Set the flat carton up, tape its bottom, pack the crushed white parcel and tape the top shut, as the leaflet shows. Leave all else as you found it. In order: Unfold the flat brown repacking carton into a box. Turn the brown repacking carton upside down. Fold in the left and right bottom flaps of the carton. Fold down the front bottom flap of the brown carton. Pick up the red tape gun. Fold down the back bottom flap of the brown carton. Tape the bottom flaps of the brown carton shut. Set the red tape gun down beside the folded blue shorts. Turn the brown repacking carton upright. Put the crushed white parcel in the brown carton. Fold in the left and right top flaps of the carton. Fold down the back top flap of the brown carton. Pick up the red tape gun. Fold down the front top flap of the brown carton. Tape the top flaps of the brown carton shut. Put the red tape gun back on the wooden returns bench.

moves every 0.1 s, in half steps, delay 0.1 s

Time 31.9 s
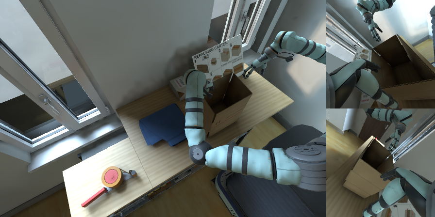C556 R613674410503600495402501479081t513489603i518588605m503590605e702650405 L544672377504600495433499426080t513510603i518411604m504410605e527656296

R493540492506492504500 L512546504506508504500
R488536490e487532488 L515538507
R484522487e481524490 L521524509
R482510485 L523510511
R477502483 L528502513
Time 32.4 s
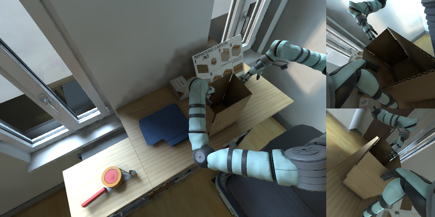C556 R610683409500600500404500472081t513489603i518588605m503590605e700658402 L548684379500600500428500430080t513510603i518411604m504410605e531664296

R474500482 L531500514
R472504481 L532502516
R471508479 L530504517e515512522
R471514479m501504499 L529506515e517514522
R472518481i501504498 L529510515t501495502
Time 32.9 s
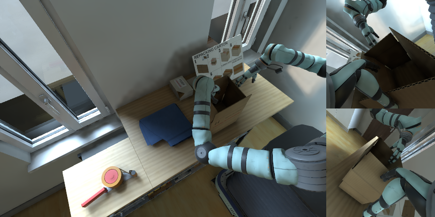C556 R603685404500600500404500472081t513489603i517586605m503588606e694659401 L555685383500600500428500430080t512514602i518411604m504410605e533666301

R476522481i501505498 L526514514
R479526482i501507498m501505500 L526518512t502490504
R483526487i501507497 L521520509t502487505
R487528488i501506497m501507499 L518520508t503485506
R491528493i500502499 L513520506t503485505
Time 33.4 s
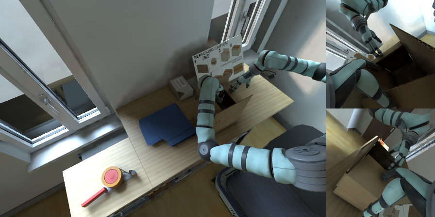C556 R596691400499600500404500472081t513489603i518589604m504586606e688663399 L561690387499600500428499430080t511517600i518411604m504410605e537669304

R493524494i500499501m500508499 L512520504t503486505
R496520495m500507499 L510518503t503487504
R499516498i500497501 L508514504t503488503
R502510499 L505510502t503490503
R502506499 L504506500
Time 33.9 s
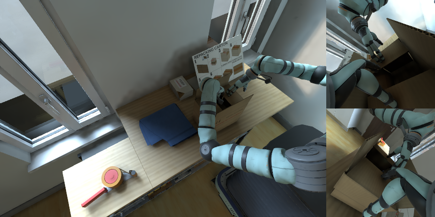C556 R594697399499600500404499472081t513489603i518590604m504593604e687666397 L564695388500600500428499430080t513507604i518411604m504410605e539671305

Rm500500501 Lt502495501
Rm499499501 Lt501497501
Rm499498501 L501500497t501498501
Rm499497501 Lt501500500
Lt501500500
Rm499496501 Lt501503499i500498499m500498499
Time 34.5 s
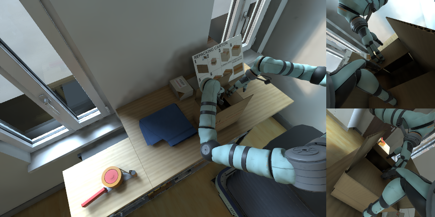C556 R594698399499600500404499472081t513489603i518589604m504594605e687666397 L564696388500600500428500430080t513505605i518411604m504410605e540672305

Rm499495501 L500502500500502500500t501511495i500492495m500492495
L503504501500504500500t501518491i500487493m500489493
Rm499494501 L503504501500506500500t501525485i500482489m500487491
Rm500494501 L503506503502508499500t497523479i500484488m500487490
Rm500493501 L506510504502510499500t497516481i500488490m500489492
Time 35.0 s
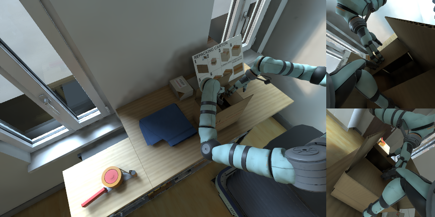C556 R594698399499600500404499472081t513489603i518589604m503593605e687666397 L565696389499600500426499432080t514523597i518402600m504400599e540672306

L508510505499512498500t501509485i501492492
L508508505499514498500t500507488i502494493
L509510507502514499500i503494493
R502498499m499501500 L510512505502514499500t493506488
R503494501m499503499 L510512505502512499500t495506488i504494495
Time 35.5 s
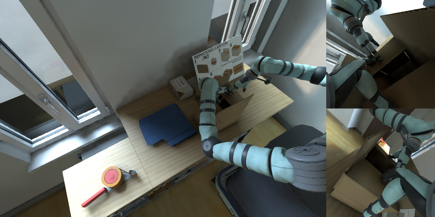C556 R594698399499600501404499472081t513489603i518589604m504584606e687666397 L565699391500600500420500440080t514532588i515392590m504389591e542672309

R504486500m499505499 L508512504500510500500t499506489
R504474500m499507498 L507512502500508500500t502507489i505496498
R506456500m498508498 L506510500t506507489i506499500
R508436499m498508498 L504510499t508507490i506501502
R511420494m497508498 L504510499t509508490i505502503
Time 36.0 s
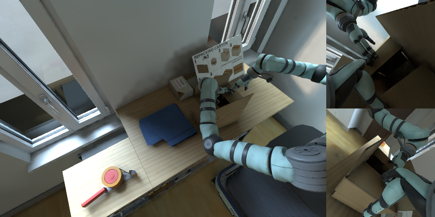C556 R596693399500600501404500471081t513489603i518589604m505585606e688663399 L566701392500600500416500445080t505531587i516386585m503389590e543672311

R513416489500504500500m499503500 Lt510508490i500503503m501501501
R511422479500510504500m501499501 Lt510507491i497503503
R509438471502516510500e511486507 Lt506507491
R503462463504524516500 Lt507507491
R500484455503530520500m500499500 Lt507507491m499502501
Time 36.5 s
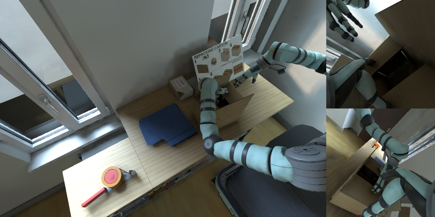C556 R598673395496600502402497479081t513489603i518589604m503591605e690654403 L567702392500600500415500447080t511531588i519389589m504389590e544673311

R498500449505534524500 Lt508507491
R495508446505538526500
R494512443504540528500 Lt506507492
R494512443504540528500 Lm499502502
R494512443505538526500e475580443 Lt504506492
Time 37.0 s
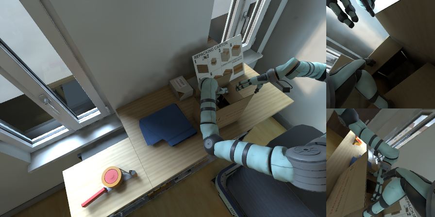C556 R596673382476596511404475511081t513489603i518589604m503590605e692665398 L567702392500600500415500447080t515532588i518390590m504389590e544672311

R494512444505540526500e468582431 Lt502506492m499503502
R494510444506540528500e465578423 Lt501506493
R494510444507538525500e466568421 Lt501506493
R495510451506534521500e470554426 Lt501506493
R496508461505528519500e477538438 Lt500506493
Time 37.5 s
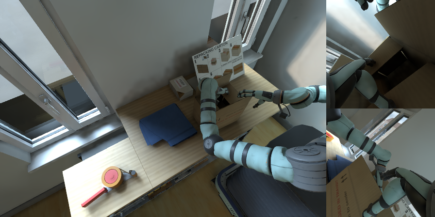C556 R593676367460587527423452542081t513489603i518589604m503590605e684686380 L567702392500600500415500447080t516532588i518390590m503388590e544673311

R497506474505520513500e485524459 Lt500506494
R498502484503512508500e489512476 Lt499506494m500504503
hold
R502500499
Lt499506494
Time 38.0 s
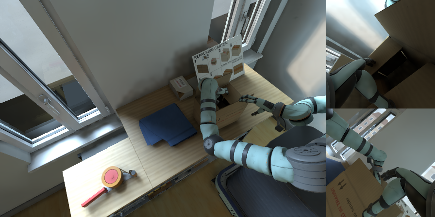C556 R592678361456582537437442552081t513489603i518589604m503590605e680692369 L567702392500600500415500447080t515532588i518390590m503389591e544673311

R502498499 Lm500504502
Ri500501500 Lt498505495
Rt516506502i500507497m500503500
Rt540533497i502517491m500511497 Lt498505495m500504502
Rt550559483i503523486m500527491 Lt498505495
Rt532577466i504525480m500532484
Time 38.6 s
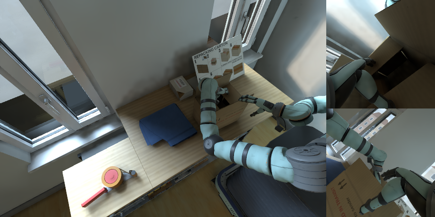C556 R592678361456582537437443552081t529496605i518596601m503593605e680692369 L567702392500600500416500446080t515532588i518390590m503389591e544673311

Rt498572461i503516485m500522488 Lt498505496
Ri502510489m501511491
Ri501504495m501506494 Lt498505496
Rm500505495 Lt498505496
R502500499500502500500t495503499i500500499
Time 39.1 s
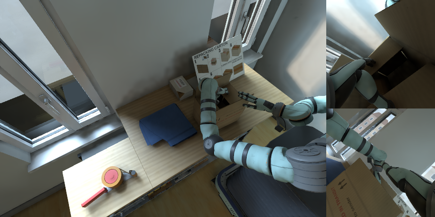C556 R592678361456582537437443552025t552585563i522619583m504625589e680692369 L567702392500600500416500446080t514532588i518390590m503390591e544673311

R498510501500504500500t497501500i500500499 Lm501503501
R497524503500506500500t498501500i500500499 Lt499505496
R495538504500508500500i500503496
R493548505500508500500 Lt500505497
R495548504500506500500e509502501 Lm501502502
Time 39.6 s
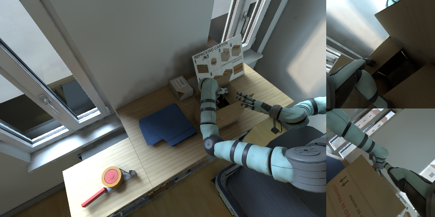C556 R591683362458582539439443555023t547587563i522617586m503629586e681693368 L567702392500600500416500446080t514532588i518390590m503390591e544673311

R497544503500506500500t501500500e508500504
R498534501 Lt498504497
R499524503 Lt497504496
R498518507t498501500 Lt501504496m501501501
R496514512t497501500i501496504 Lt497504496
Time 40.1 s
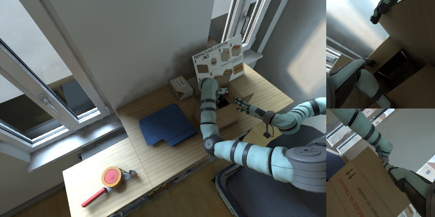C556 R590693363458581541442441557028t548587562i522625576m503631583e683693368 L567702391500600500416500446080t514532589i518390590m503391591e544673311

R493512515i501495506 Lt499504496
R492512518t499500500i501494507 Lt496503497
R491512521t501499500i501493507m500497504
R491512521i500493508m501496505 Lm501500500
R491512521i500492508
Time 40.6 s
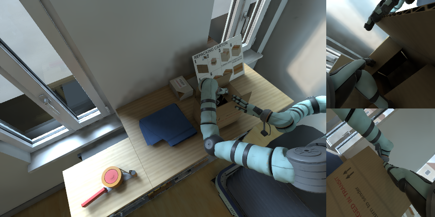C556 R588694366458580542443441556028t545588562i523625575m503632582e683692370 L567702391500600500416500446080t513532588i518390590m503390591e544673311

R491512521t501500500i501494506
R491510521493500494500i501493507m500494507e494490513
R492510520490500491500i500493507
R494510517490500489500i500493508m499494507 Lm501500500
R493510515492500490500i500493508
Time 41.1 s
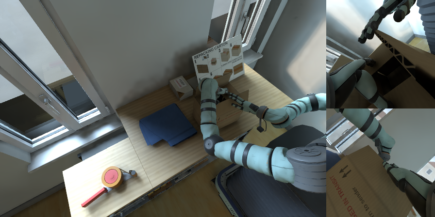C556 R586695371460582540442443558027t547587562i523622577m504631583e682690373 L567703392500600500416500446080t512531589i518390590m504390591e544673311

R496508512492498490500i500493508m499494507 Lt499503497
R497508510492498490500i500493508m499494507
R498508507493500494500i501493508m500495506 Lt499503498
R500506504496500495500i501493508
Ri501493508 Lm500499501
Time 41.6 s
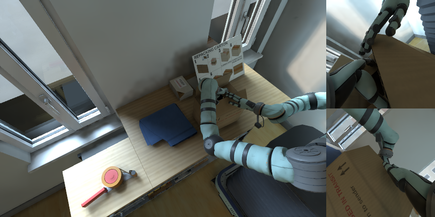C556 R585696375464586536439449561024t547587562i522620580m503628587e681689374 L567703392500600500416500446080t513532588i518390590m504390591e544673311

Ri501493508 Lt497503498
Lt499503497
Lt497502497
Ri501494507 L500500500t498502497m499500500
L501486502500502500500t496502497
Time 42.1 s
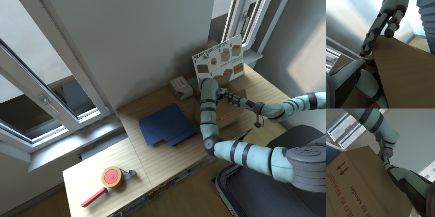C556 R585696375465586536439450561023t547587562i522620582m503627588e681689374 L567702392500600500416500446080t513532589i518390590m505389591e544673311

L501466504500504500500
Ri501495506m501498502 L502438506500506500500t496502497m498500499
L503412508500506500500t498501498e486456526
R502506499496500495500i501494507 L504398511500508500500t501500500m500500499e486446533
R501506502m500499500 L503398509500508500500t503500500m501500500e486440533
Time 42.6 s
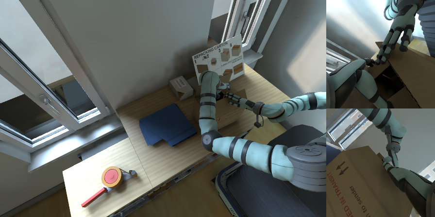C556 R585697375465586536439450561024t547587562i523621581m504626589e681689374 L567690393500600500414500449080t509531588i518390590m503389591e541666314

R500508504493498492500m500500499 L503420508500506500500
R498512507490498489500m500501498 L501446504t502500500
R498516511489500487500i500494506m500504497 L495470498500498500500
R496520512489500487500 L488486490500494500500
R495524510488500485500m500502498 L473492478499484498500
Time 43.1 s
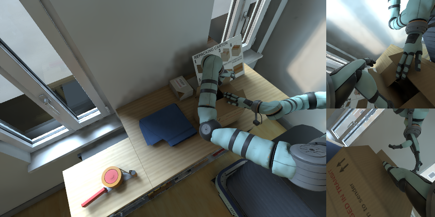C556 R584699377470591530436458564024t547587562i523620582m504627588e680689374 L567672395499600500412500453080t513531589i518390590m504389591e538655319

R497524510486500486500e492492507 L457492465500474500500
R498526507490500489500i500495504m500502498 L439494450500464500500
R500528504490500491500m500501498 L427498442500458500500
R501524502492498490500i500497502m500503497 L429504441500458500500e470510419
R503518501493498492500i500498502 L437508444498464501500e479512427
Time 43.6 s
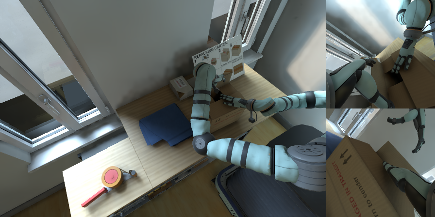C556 R583706379479595521432470567023t547587562i523617584m504628587e679688375 L553671384500600501428500431080t513531589i518390590m504389591e530656304

R503512501i500499501m500502498 L447512454498470501500
R503506501m500502498 L456514463500474500500
Rm500502497 L462516467500478500500
Ri500498502 L465516468498480501500
L465516468498480501500
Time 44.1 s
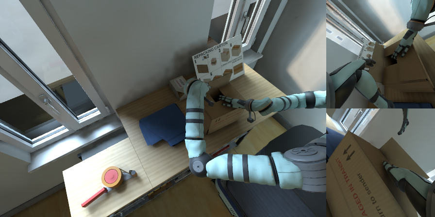C556 R583709380481596518431474568024t547587562i522619582m504629586e679688375 L538675372500600501451501413080t513531589i518390590m504389591e526659286

Rm500499500 L467518468500480500500
Ri500498502m500500499 L469520469500478500500
L469522469500478500500e508514463
Ri500499502 L469524469500480500500e508516465
Rm500501498 L469524469498480501500e508512465
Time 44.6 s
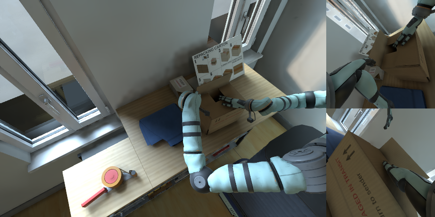C556 R583709380481597519431474568023t547587562i522619582m504628587e679687375 L528681364500600500469500405080t513531589i518390590m504389591e526661274

Rm500501497 L470526471498480501500
Ri500497504m500501497 L473526472501480502500
Ri500498503m500502497 L474528471501480502500
Rm500502496 L474528471498480501500
Ri501498503m499502496 L474530471498478501500
